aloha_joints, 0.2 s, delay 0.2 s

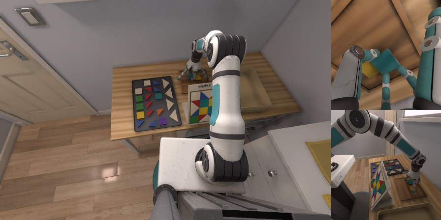R joints -1 56 73 0 50 -6, 714 17 40, 0 0 -100, 99 12 0, 53, tips 0 -35 147, 109 -36 133, 21 28 146, -20 28 146, -109 -36 133. Torso joints 672. Base. Camera 7 189 818, 46 2 -89, 4 -100 0
[-0.024, 0.984, 1.280, 0.000, 0.875, -0.097, 0.33, 0.000, -0.035, 0.147, 0.109, -0.036, 0.133, 0.021, 0.028, 0.146, -0.020, 0.028, 0.146, -0.109, -0.036, 0.133, 0.672, 0.000, 0.000, 0.000]

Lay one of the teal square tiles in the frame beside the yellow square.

[-0.025, 1.006, 1.273, -0.001, 0.861, -0.087, 0.31, 0.000, -0.033, 0.147, 0.109, -0.036, 0.133, 0.021, 0.026, 0.146, -0.019, 0.026, 0.147, -0.109, -0.036, 0.133, 0.672, 0.000, 0.000, 0.000]
